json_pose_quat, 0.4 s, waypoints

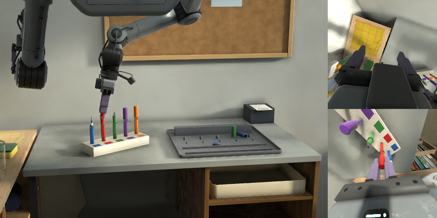R 321 74 166, 0 20 -98, -100 -1 0, 17. L 466 368 326, 40 19 -90, 17 -98 -13, 94. Base. Camera -1459 81 579, 96 -13 -23, -14 -99 0
{"right": {"position": [0.321, 0.074, 0.166], "rotation": [0.072, -0.708, 0.699, 0.071], "gripper": 0.017}, "left": {"position": [0.466, 0.368, 0.326], "rotation": [0.080, -0.971, -0.071, -0.212], "gripper": 0.094}, "base": [0.000, 0.000, 0.000]}

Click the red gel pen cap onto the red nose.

{"right": {"position": [0.321, 0.072, 0.163], "gripper": 0.000}, "left": {"rotation": [0.081, -0.971, -0.070, -0.213]}}
